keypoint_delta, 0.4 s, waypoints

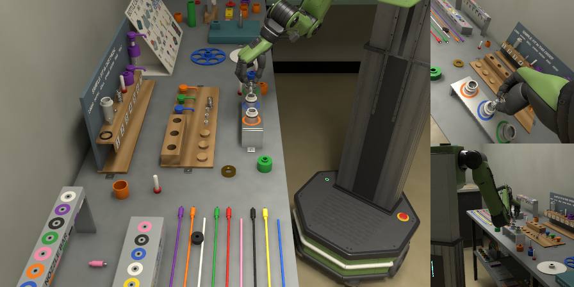R 96 687 1184, 0 100 0, -96 0 -29, 13, tips 15 34 125, 24 61 125, 7 62 125, -10 42 56. Base. Camera 857, -2 62 78, 100 3 0

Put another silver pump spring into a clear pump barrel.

R499519499495499498519500505t502509498i499494498m500496498r500500500 B500500500
